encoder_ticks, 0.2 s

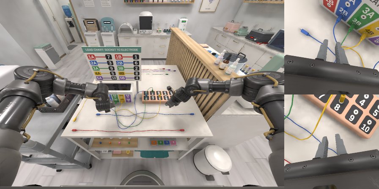R joints 89 34 -114 97 -43 -19 -80, 616 -203 107, 41 19 -89, 70 -69 17, 21. L joints 91 27 -121 104 -65 -39 11, 583 266 96, 50 21 -84, 39 -92 0, 21. Torso joints 854. Base. Head 0 45. Camera 131 0 693, 71 0 -71, 0 -100 0
3059,2433,752,3147,1559,1828,1139,21,3079,2350,668,3228,1305,1601,2169,21,854,0,0,2048,2048,2561

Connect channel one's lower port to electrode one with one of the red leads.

3091,2395,731,3173,1452,1845,1168,20,3079,2364,666,3264,1223,1601,2321,21,854,0,0,2048,2050,2561
